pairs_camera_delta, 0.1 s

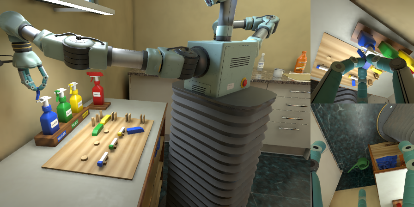R 414 -286 1265, -2 93 36, -78 21 -58, 142, tips 0 -82 147, 71 41 147, -71 41 147. L -496 -65 753, 0 89 45, -78 -28 55, 9, tips 0 18 146, 2 -1 144, -15 -8 145. Base. Camera 494, 2 -93 -36

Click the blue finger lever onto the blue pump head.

R: position x=+0 y=+0 z=+0 | L: position x=+0 y=+2 z=+0 rotation rx=+1.5 ry=-0.5 rz=-0.1 grip=-9 thumb thumb_x=+0 thumb_y=-12 thumb_z=-5 index index_x=-7 index_y=+4 index_z=-4 middle middle_x=+13 middle_y=+13 middle_z=-9 | base forward=+0 left=+0 turn_left=+0.0
